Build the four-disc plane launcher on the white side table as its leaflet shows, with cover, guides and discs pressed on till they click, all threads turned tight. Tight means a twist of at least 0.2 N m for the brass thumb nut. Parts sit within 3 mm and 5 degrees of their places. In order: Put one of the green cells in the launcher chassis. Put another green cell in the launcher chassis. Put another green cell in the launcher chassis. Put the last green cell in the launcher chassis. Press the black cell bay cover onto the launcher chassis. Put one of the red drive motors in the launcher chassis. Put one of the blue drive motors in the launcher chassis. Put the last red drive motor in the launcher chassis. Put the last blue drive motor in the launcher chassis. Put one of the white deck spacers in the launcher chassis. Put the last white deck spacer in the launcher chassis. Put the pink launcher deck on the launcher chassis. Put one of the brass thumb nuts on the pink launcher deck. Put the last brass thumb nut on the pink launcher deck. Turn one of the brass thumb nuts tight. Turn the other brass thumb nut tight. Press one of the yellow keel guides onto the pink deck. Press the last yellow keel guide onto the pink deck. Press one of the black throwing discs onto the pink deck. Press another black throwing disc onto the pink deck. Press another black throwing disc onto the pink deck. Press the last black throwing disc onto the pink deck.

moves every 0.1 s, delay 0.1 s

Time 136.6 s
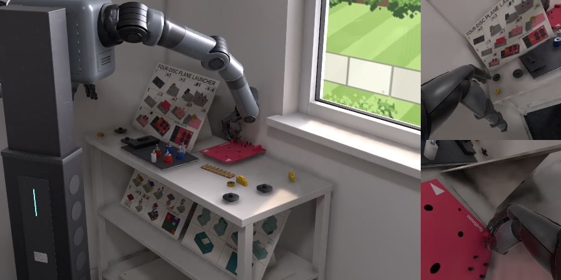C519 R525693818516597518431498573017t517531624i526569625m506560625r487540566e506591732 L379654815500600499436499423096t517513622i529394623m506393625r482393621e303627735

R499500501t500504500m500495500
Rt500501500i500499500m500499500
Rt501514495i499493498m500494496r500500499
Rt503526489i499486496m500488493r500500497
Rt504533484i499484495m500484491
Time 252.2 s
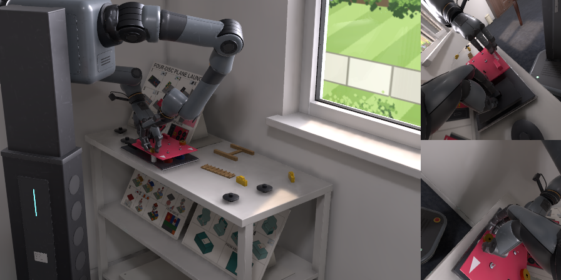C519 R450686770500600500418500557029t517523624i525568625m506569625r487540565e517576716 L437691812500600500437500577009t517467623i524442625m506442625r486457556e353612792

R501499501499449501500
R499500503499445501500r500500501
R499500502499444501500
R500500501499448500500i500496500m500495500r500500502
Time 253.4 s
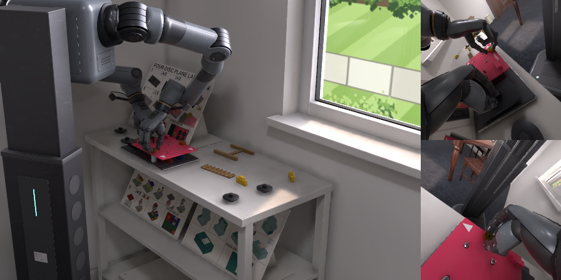C519 R450686770499600500424499435018t516528623i525564624m506561623r487540564e508585735 L437691812500600500437500577009t517467623i524442625m506442625r486457556e353612792

R499500500500504500500t502518495i499490498m500494498r500500497
R500500501500515500500r500500497
R500500501500529500500r500500497
R500501501500543500500t503516495i499491497m500495498
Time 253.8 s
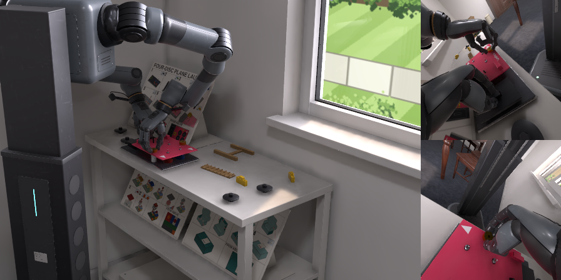C519 R450685770499600500415499447017t516528623i525564625m506560623r487541561e509585732 L437691812500600500437500577009t517467623i524442625m506442625r486457556e353612792

R500501501501552500500t503513497i499493498m500497499r500501497
R499501501501556500500t503515496
R500500501501554500500t503517495i499492497m500495498
R500500501501546500500t504518495r500501499
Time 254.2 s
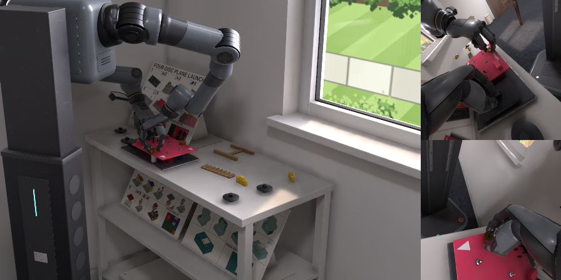C519 R450686770500600500402500520017t516528623i525563625m506560623r487541557e515583717 L437691812500600500437500577009t517467623i524442625m506442625r486457556e353612792

R499501501501537501500i499491497
R498500501500534501500r500501499
R498500501500536501500t504518495e500476528
R498500502501537500500
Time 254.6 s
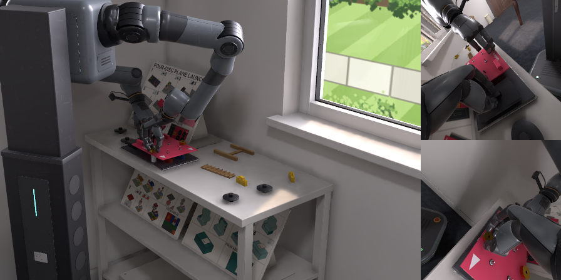C519 R451686770500600500424500565017t516528623i525563624m506560623r486542557e517576714 L437691812500600500437500577009t517467623i524442625m506442625r486457556e353612792

R499500501500539499500
R499500501500545499500e497516501
R499501501500552499500
R499501500500555499500
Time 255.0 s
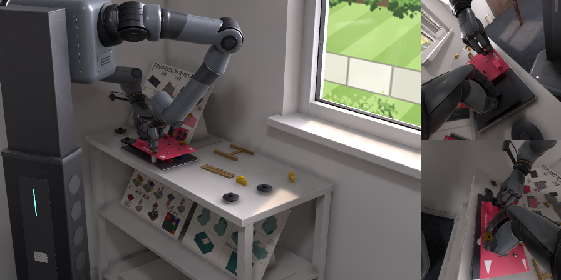C519 R451686770499600500483500599017t515527623i525562624m506560623r486543556e516575720 L437691812500600500437500577009t517467623i524442625m506442625r486457556e353612792

R499501500500556499500e486541505
R499501500500557499500
R498501501500557499500e476546509
R498501501500557499500
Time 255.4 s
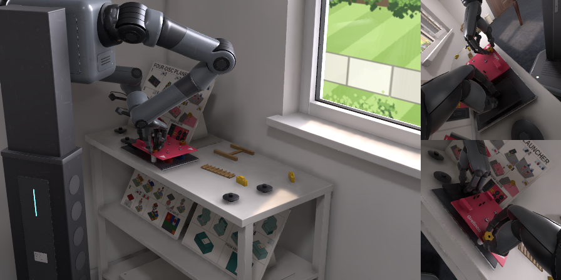C519 R451686770498600499561502579017t516528623i525563624m506560623r486543556e511591721 L437691812500600500437500577009t517467623i524442625m506442625r486457556e353612792

R498500501500555498500t504513497i499494498m500496499e471543504
R499500501500545499500t501504499i500498499m500499499
R499501501500531499500t500499500i500500499m500500499
R499500501500506499500t500498500i500501500m500501500
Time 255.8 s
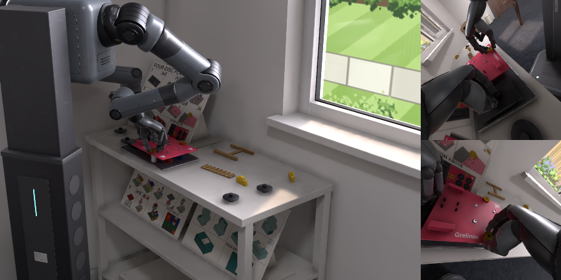C519 R451686769498600499597502524018t516528623i525564624m506561624r486543556e500608721 L437691812500600500437500577009t517467623i524442625m506442625r486457556e353612792

R499500501500482500500t500498500i500501500m500501500e509488505
R500500502500462500500t500497500i500501500m500502500
R500500502500450500500t500497500i500502500m500502500e525463502
R500500502500445500500t500498500m500502500
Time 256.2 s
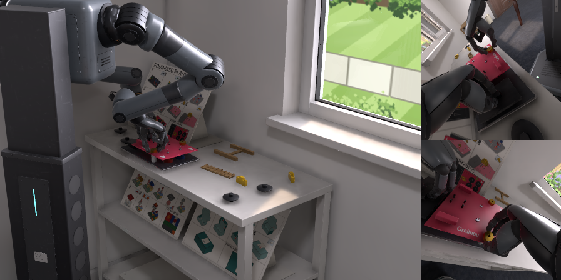C519 R450686770499600499591501541022t516526623i525566624m506563624r486543556e503605722 L437691812500600500437500577009t517467623i524442625m506442625r486457556e353612793

R500500501499443501500i500501500e524455494
R500500500499444501500m500503500r500499503 Lt501482494m500509496
R501500500500444501500t501500500i500501500r500499505e517457492
R501500501500444501500m500503500r500499505
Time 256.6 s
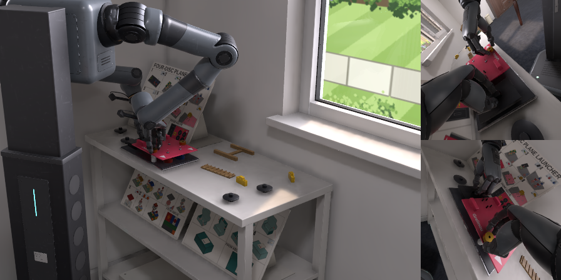C519 R450686770501600500522500598026t516524623i525568624m506566624r487542558e513587720 L437691812500600500437500577009t517467623i524442625m506442625r486457556e353612792

R501500501499445501500t501503500i500498500m500499501r500499508e508467498
R501501500499455501500t501505500i500496500m500497501r500499506
R502502501499468501500
R502501501499483501500t500499500i500496500m500496500
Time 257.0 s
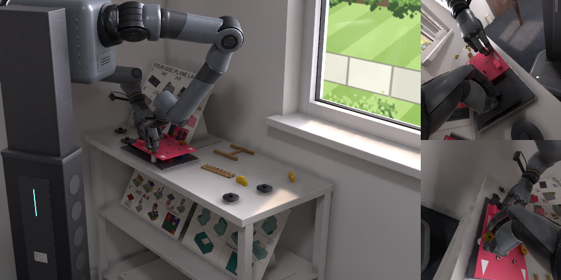C519 R450686770501600501451500587022t517527623i525566624m506566625r487541566e516574719 L437691812500600500437500577009t516467623i524442625m506442625r486457556e353612792

R501500502499494500500t500502500i500499500m500499500
Rt500510498i500496499m500496498r500500498
Rt501518495i499493497m500493496r500500497
R500501502500502501500t501519494i499492497m500492496
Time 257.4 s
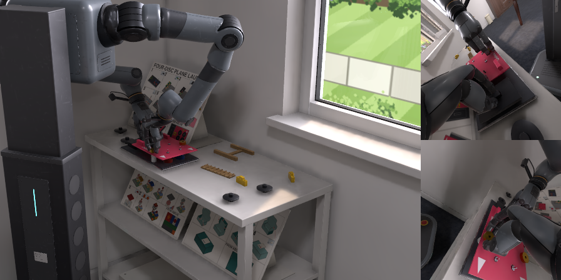C519 R451686770501600500443501582020t517528623i525564624m506564624r487541565e516573719 L437691812500600500437500577009t516467623i524442625m506442625r486457556e353612792

R499500502500512501500i499491498m500491497r500500497
R498499503501524501500r500500497
R498499503501539500500t502518495e497513504
R499500502500551500500i500494498r500500497
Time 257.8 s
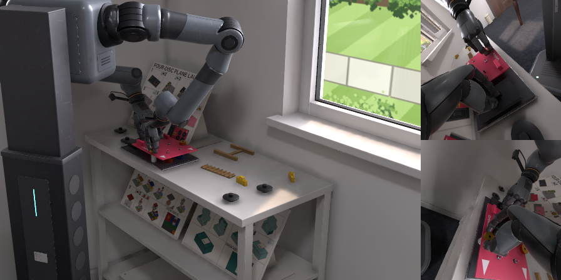C519 R450686770499600500465500593018t516528623i525562624m506563624r487541562e516574719 L437691812500600500437500577009t516467623i524442625m506442625r486457556e353612792

R500500502500556500500e490533506
R500500501500557499500
R500500501500557499500t504519494r500501498e481544509
R500500500500557499500
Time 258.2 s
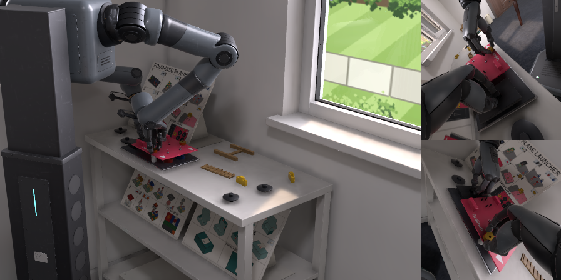C519 R450686770498600500544501590018t516528623i525562624m506563624r487541559e513587720 L437691812500600500437500577009t516467623i524442625m506442625r486457556e353612792

R500500500500557499500e474544506
R500500500500555499500t503514497i500495499m500494498
R499500500500545499500t500504499i500498499m500498499
R500500500499532499500t499499500i500499500m500501500r500500501e483521500
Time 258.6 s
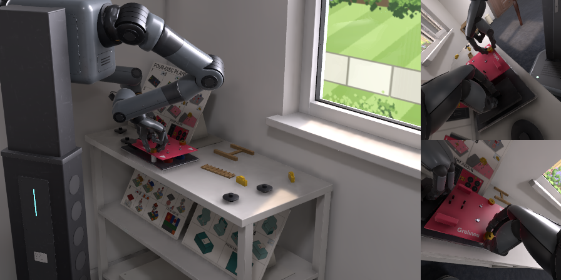C519 R450686770498600500595502531018t517529623i525564624m506564625r487542558e503605722 L437691812500600500437500577009t516467623i524442625m506442625r486457556e353612793

R500500500499507499500t499498500i500500499
R500500500500483499500t500498500i500501500m500501500
R500499500500462500500t500497500i500502500m500502500e519474502
R500499501500450501500t500497500i500502500
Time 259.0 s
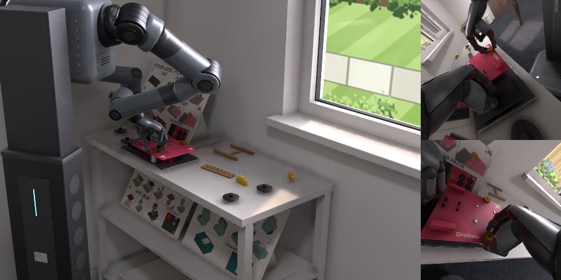C519 R450686770499600500595501532023t516526623i525565624m506565625r487542559e500608722 L437691812500600500437500577009t516467623i524442625m506442625r486457556e353612792

R501500501500445501500t500498500e526458497
R500501500500443500500i500501500m500502500r500499501
R500500500500443500500i500502500r500499504e521455494
R500500500499443501500r500499505
